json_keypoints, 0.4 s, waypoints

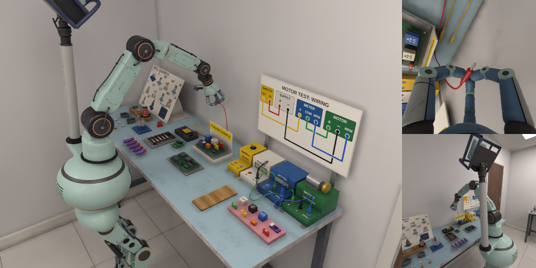R 655 3 244, 46 3 -89, 89 3 46, 8, tips 0 -16 133, 7 7 131, -8 7 131. Base. Camera -390 -1388 998, 49 73 -48, 83 -56 -2
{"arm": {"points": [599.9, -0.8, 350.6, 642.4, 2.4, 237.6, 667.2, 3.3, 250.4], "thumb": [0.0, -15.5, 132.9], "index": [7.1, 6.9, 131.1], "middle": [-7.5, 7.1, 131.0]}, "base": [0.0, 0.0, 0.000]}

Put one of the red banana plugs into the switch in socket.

{"arm": {"points": [574.8, 3.2, 446.8, 631.7, 14.5, 341.3, 648.7, 14.0, 352.3], "thumb": [0.0, -9.4, 129.5], "index": [3.5, 2.5, 127.8], "middle": [-3.6, 2.7, 127.3]}, "base": [-0.3, 0.3, 0.000]}
